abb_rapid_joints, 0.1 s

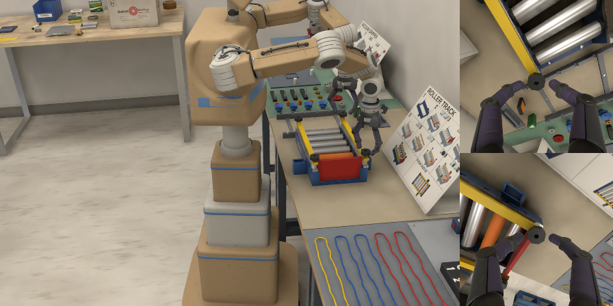R joints 105 -2 -134 68 -52 29 -145, 471 -134 130, 0 0 -100, 64 -77 0, 43, tips 0 -30 146, 0 29 146. L joints 100 15 -114 87 -69 10 147, 419 168 133, 0 0 -100, -96 28 0, 42, tips 0 30 146, 0 -29 147. Torso joints 575. Base. Camera 208 -1647 995, -12 86 -50, 99 11 -5
T_ROB_R: MoveAbsJ [105.1,-1.7,-134.5,68.2,-51.7,28.8,-145.5], vmax, fine, tool0;
T_ROB_R: g_MoveTo 42.6;
T_ROB_R: Set_thumb [0.0,-30.0,145.7];
T_ROB_R: Set_index [0.0,29.2,146.3];
T_ROB_L: MoveAbsJ [99.9,14.5,-114.0,87.1,-68.8,10.0,146.6], vmax, fine, tool0;
T_ROB_L: g_MoveTo 42.4;
T_ROB_L: Set_thumb [0.0,29.6,145.5];
T_ROB_L: Set_index [0.0,-29.3,146.7];
Set_torso [575.4];
Set_base [0.0,0.0,0.0];

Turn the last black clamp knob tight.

T_ROB_R: MoveAbsJ [103.8,-2.2,-135.2,67.0,-50.9,28.8,-146.4], vmax, fine, tool0;
T_ROB_R: g_MoveTo 36.4;
T_ROB_R: Set_thumb [0.0,-25.0,145.7];
T_ROB_R: Set_index [0.0,24.2,146.3];
T_ROB_L: MoveAbsJ [98.6,14.2,-114.4,86.3,-68.2,9.2,147.9], vmax, fine, tool0;
T_ROB_L: g_MoveTo 35.4;
T_ROB_L: Set_thumb [0.0,24.6,146.5];
T_ROB_L: Set_index [0.0,-23.3,146.7];
